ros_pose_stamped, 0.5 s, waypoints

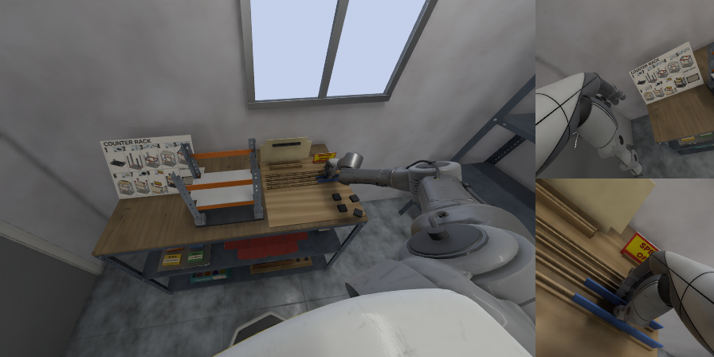R 646 -623 866, 3 -1 -100, 97 -26 3, 13, tips 16 36 134, 25 65 135, 7 65 135, -12 66 132. L 537 441 1434, 0 0 -100, -100 0 0, 104, tips 9 10 133, 25 -112 135, 7 -113 135, -11 -113 131. Base. Head -23 47. Camera 129 -31 1600, 63 -26 -73, -39 -92 0
right_pose: {position: {x: 0.6463, y: -0.6227, z: 0.8657}, orientation: {x: 0.792, y: 0.610, z: 0.006, w: 0.012}}
right_gripper: {position: 0.0128}
right_thumb: {thumb_x: 0.0162, thumb_y: 0.0363, thumb_z: 0.1343}
right_index: {index_x: 0.0250, index_y: 0.0652, index_z: 0.1351}
right_middle: {middle_x: 0.0065, middle_y: 0.0654, middle_z: 0.1354}
right_ring: {ring_x: -0.0116, ring_y: 0.0661, ring_z: 0.1317}
left_pose: {position: {x: 0.5368, y: 0.4407, z: 1.4339}, orientation: {x: 0.707, y: -0.707, z: -0.001, w: 0.001}}
left_gripper: {position: 0.1037}
left_thumb: {thumb_x: 0.0088, thumb_y: 0.0099, thumb_z: 0.1331}
left_index: {index_x: 0.0249, index_y: -0.1125, index_z: 0.1348}
left_middle: {middle_x: 0.0065, middle_y: -0.1126, middle_z: 0.1353}
left_ring: {ring_x: -0.0113, ring_y: -0.1133, ring_z: 0.1313}
base: {forward: 0.0000, left: 0.0000, turn_left: 0.000}
head: {pan: -0.398, tilt: 0.819}

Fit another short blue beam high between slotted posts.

right_pose: {position: {x: 0.6462, y: -0.6224, z: 0.8639}, orientation: {x: 0.792, y: 0.610, z: 0.008, w: 0.015}}
right_gripper: {position: 0.0037}
right_thumb: {thumb_x: 0.0172, thumb_y: 0.0413, thumb_z: 0.1343}
right_index: {index_x: 0.0250, index_y: 0.0612, index_z: 0.1351}
right_middle: {middle_x: 0.0065, middle_y: 0.0602, middle_z: 0.1355}
right_ring: {ring_x: -0.0116, ring_y: 0.0597, ring_z: 0.1317}
left_pose: {position: {x: 0.5364, y: 0.4407, z: 1.4340}, orientation: {x: 0.707, y: -0.707, z: 0.000, w: 0.002}}
base: {forward: 0.0001, left: 0.0001, turn_left: 0.000}
head: {pan: -0.400, tilt: 0.820}
